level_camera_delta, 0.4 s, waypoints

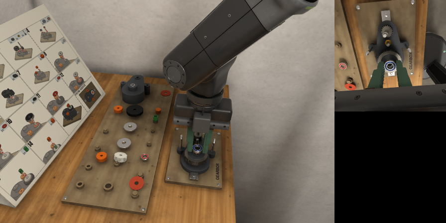R 79 441 448, 0 100 0, 99 0 -14, 22. Camera 498, 2 61 79, 100 -2 0

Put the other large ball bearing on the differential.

R499505500500500500492
